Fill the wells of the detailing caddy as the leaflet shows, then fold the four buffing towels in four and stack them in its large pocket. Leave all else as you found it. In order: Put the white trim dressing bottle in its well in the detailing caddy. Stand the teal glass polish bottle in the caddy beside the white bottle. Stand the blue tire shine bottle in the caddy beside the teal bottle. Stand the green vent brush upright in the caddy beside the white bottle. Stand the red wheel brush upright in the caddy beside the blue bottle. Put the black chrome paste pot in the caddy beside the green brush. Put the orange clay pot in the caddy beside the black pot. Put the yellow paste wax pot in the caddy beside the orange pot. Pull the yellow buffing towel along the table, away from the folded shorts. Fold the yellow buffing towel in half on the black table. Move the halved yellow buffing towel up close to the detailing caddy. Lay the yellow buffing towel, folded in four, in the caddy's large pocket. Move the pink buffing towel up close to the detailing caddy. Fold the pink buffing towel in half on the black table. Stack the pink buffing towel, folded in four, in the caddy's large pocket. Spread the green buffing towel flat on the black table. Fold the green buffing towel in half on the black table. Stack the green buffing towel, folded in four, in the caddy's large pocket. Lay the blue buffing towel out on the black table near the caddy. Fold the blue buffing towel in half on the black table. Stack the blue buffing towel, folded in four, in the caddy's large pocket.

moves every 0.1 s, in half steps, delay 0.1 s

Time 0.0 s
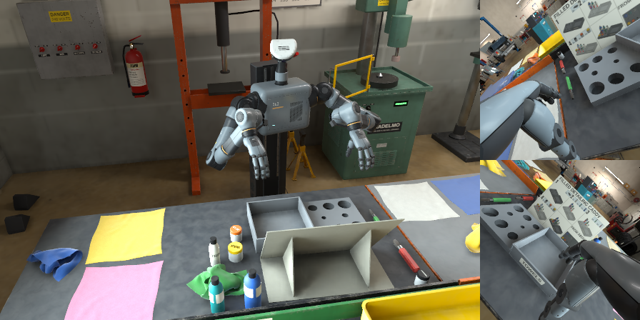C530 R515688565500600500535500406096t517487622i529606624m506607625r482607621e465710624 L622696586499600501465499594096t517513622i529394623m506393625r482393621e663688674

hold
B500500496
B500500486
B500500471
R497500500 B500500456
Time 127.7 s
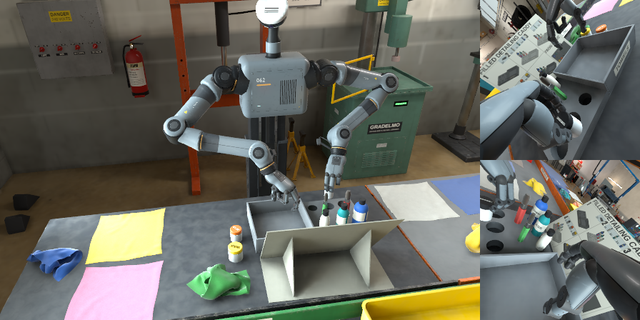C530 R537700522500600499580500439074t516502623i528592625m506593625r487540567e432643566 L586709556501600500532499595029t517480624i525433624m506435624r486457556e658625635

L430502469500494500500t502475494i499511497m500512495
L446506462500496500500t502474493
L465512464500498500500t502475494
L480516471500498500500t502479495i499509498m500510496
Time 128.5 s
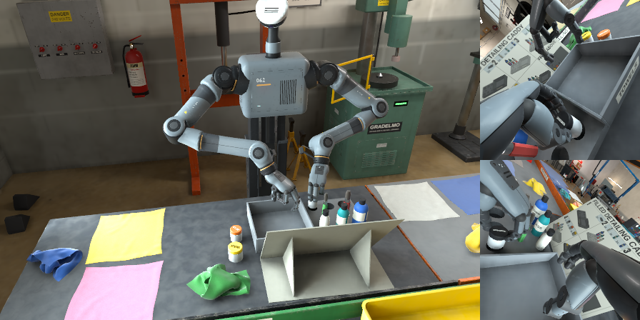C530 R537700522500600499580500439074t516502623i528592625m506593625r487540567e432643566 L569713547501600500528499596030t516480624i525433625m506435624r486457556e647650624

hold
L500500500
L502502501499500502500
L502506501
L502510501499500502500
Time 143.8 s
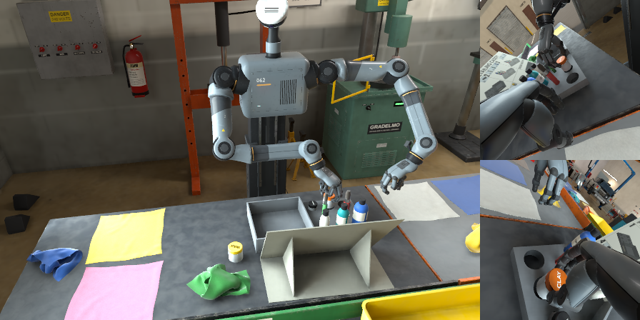C530 R587715550500600500574500433037t517516623i526571625m506569625r486543556e478667569 L651708550500600500595500531044t517484624i526423625m506423624r487459566e661607621

R503508502503500500500
R503506502t502527494i499485496
hold
hold
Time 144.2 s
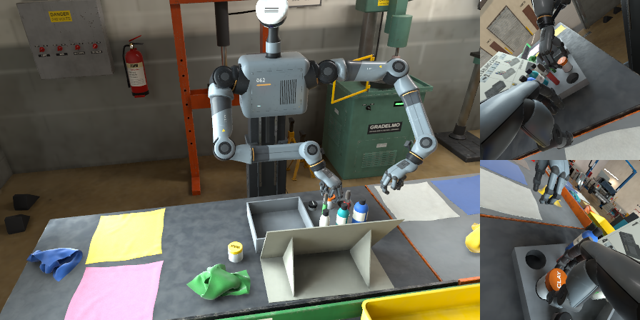C530 R588716550500600501574501433037t517516623i526571625m506569624r486543556e479667569 L651708550500600500595500531044t517484624i526423625m506423624r487459566e661607621

hold
R497500500
R498502499
R500504500
R500504500
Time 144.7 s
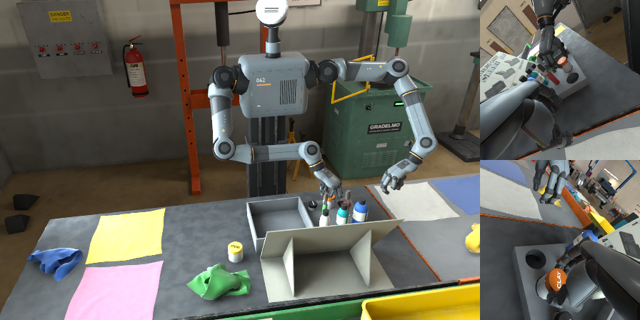C530 R587716550500600501574501433037t517516624i526571625m506569624r486543556e478667569 L651708550500600500595500531044t517484624i526423625m506423624r487459566e661607621

R500506500
R500506500
R499504502
R499502502
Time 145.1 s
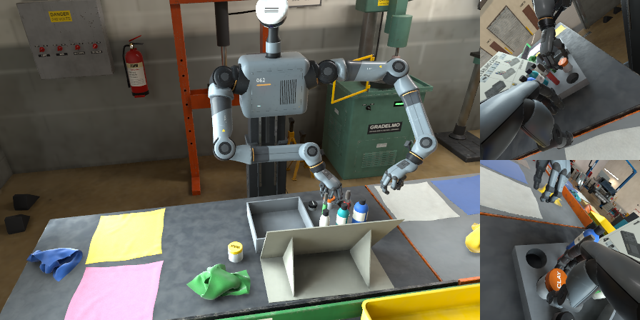C530 R588718550500600501574501433037t517516624i526571625m506569624r486543556e479667570 L651708550500600500595500531044t517484624i526423625m506423624r487459566e661607621

hold
R500500500
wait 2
R500500500
R500504500
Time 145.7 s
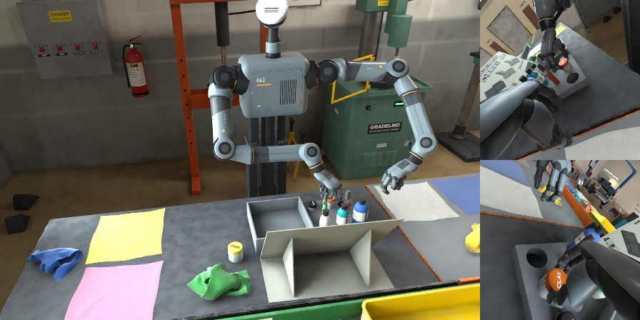C530 R588718550500600501574501433037t517516624i526571625m506569624r486543556e479667570 L651708550500600500595500531044t517484624i526423625m506423624r487459566e661607621

R500508500
R499512502
R499514502
R498514499
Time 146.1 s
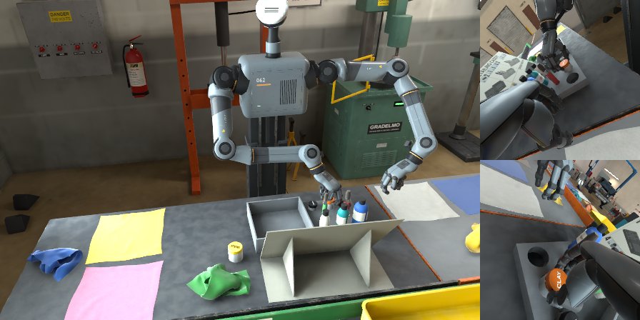C530 R588720550500600502574501433037t517516624i526571625m506569624r486543556e479668570 L651708550500600500595500531044t517484624i526423625m506423624r487459566e661607621

R500514500e501498496
R500514500e501498496
R498510499
R500506500
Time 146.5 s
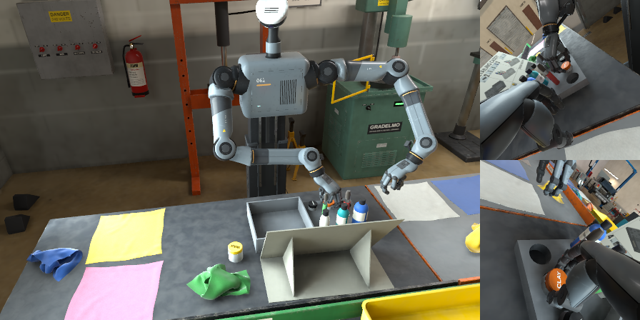C530 R588723550500600501574501433037t517516624i526571625m506569624r486543556e479668570 L651708550500600500595500531044t517484624i526423625m506423624r487459566e661607621

hold
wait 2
Rt501514498i500493499m500494498
Rt501500500i500500501m500499500
Rt500499500i500501500m500501500
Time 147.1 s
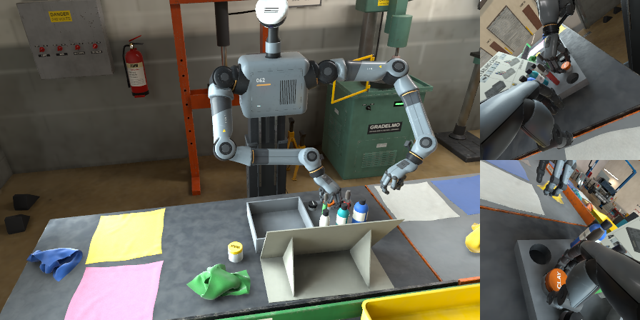C530 R588723550500600501574501433038t517515624i526571625m506569624r486543556e479668570 L650708550500600500595500531044t517484624i526423625m506423624r487459566e661607621

Rt500499500i500502500m500502500
Rt500499500i500502499m500502500
Rt500498500i500503500m500503500
Rt500494500i501508500m500511500r500498504
Rt500496500m500510500r500497506
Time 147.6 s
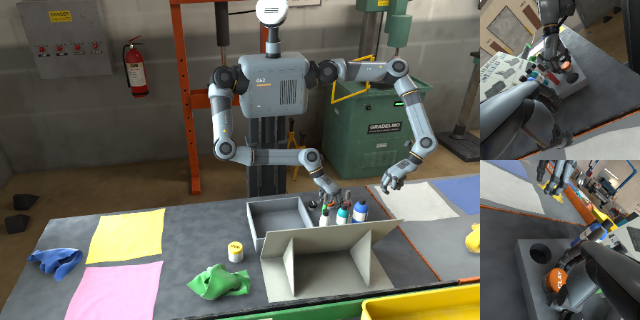C530 R588724550500600501574501433043t517513624i526574625m506571624r486543556e479668570 L651708550500600500595500531044t517484624i526423625m506423624r487459566e661607621

Rt500500499m500507500r500498507
Rt500503500r500499506
Rr500500505
hold
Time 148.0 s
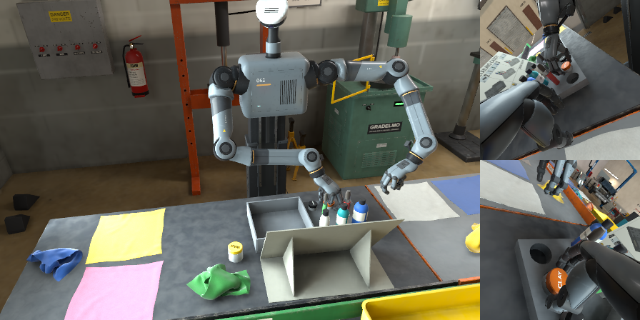C530 R588724550500600501574501433053t517511623i527581625m506581624r487540563e479668570 L651708550500600500595500531044t517484624i526423625m506423624r487459566e661607621

hold
R499488502
R498474503
R499460504
